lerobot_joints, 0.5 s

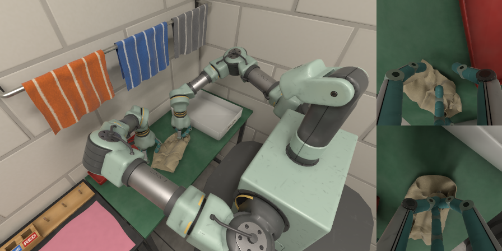R joints 99 26 -117 96 -106 78 46, 510 -129 860, 0 0 -100, -100 0 0, 0, tips 0 -6 142, 1 4 139, -10 -2 142. L joints 102 11 -124 80 -91 73 50, 554 56 871, 0 -1 -100, 99 17 0, 56, tips 0 36 147, 31 -18 147, -31 -18 147. Torso joints 347. Base. Camera 49 362 1625, 45 -53 -72, -78 -62 -3
{"right_j1.pos": 98.9, "right_j2.pos": 25.9, "right_j3.pos": -117.4, "right_j4.pos": 96.5, "right_j5.pos": -106.4, "right_j6.pos": 77.7, "right_j7.pos": 45.5, "right_grip.pos": 0, "right_thumb_x.pos": 0.0, "right_thumb_y.pos": -5.7, "right_thumb_z.pos": 141.9, "right_index_x.pos": 0.8, "right_index_y.pos": 4.0, "right_index_z.pos": 139.3, "right_middle_x.pos": -9.6, "right_middle_y.pos": -2.4, "right_middle_z.pos": 142.1, "left_j1.pos": 102.0, "left_j2.pos": 11.0, "left_j3.pos": -123.7, "left_j4.pos": 79.8, "left_j5.pos": -91.3, "left_j6.pos": 72.7, "left_j7.pos": 50.2, "left_grip.pos": 40, "left_thumb_x.pos": 0.0, "left_thumb_y.pos": 36.1, "left_thumb_z.pos": 146.7, "left_index_x.pos": 31.4, "left_index_y.pos": -18.3, "left_index_z.pos": 146.9, "left_middle_x.pos": -31.2, "left_middle_y.pos": -17.7, "left_middle_z.pos": 146.9, "t1.pos": 346.9, "forward.pos": 0.0, "left.pos": 0.0, "turn_left.pos": 0.0}

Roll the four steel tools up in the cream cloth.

{"right_j1.pos": 101.3, "right_j2.pos": 27.8, "right_j3.pos": -116.8, "right_j4.pos": 100.1, "right_j5.pos": -106.1, "right_j6.pos": 78.8, "right_j7.pos": 46.4, "right_grip.pos": 19, "right_thumb_x.pos": 0.0, "right_thumb_y.pos": 14.3, "right_thumb_z.pos": 127.3, "right_index_x.pos": -21.5, "right_index_y.pos": -12.3, "right_index_z.pos": 118.3, "right_middle_x.pos": 21.8, "right_middle_y.pos": -12.7, "right_middle_z.pos": 116.8, "left_j1.pos": 102.0, "left_j2.pos": 11.0, "left_j3.pos": -123.7, "left_j4.pos": 79.8, "left_j5.pos": -91.3, "left_j6.pos": 72.7, "left_j7.pos": 50.2, "left_grip.pos": 39, "left_thumb_x.pos": 0.0, "left_thumb_y.pos": 36.2, "left_thumb_z.pos": 146.6, "left_index_x.pos": 31.4, "left_index_y.pos": -18.4, "left_index_z.pos": 146.9, "left_middle_x.pos": -31.4, "left_middle_y.pos": -17.6, "left_middle_z.pos": 146.8, "t1.pos": 346.9, "forward.pos": 0.0, "left.pos": 0.0, "turn_left.pos": 0.0}
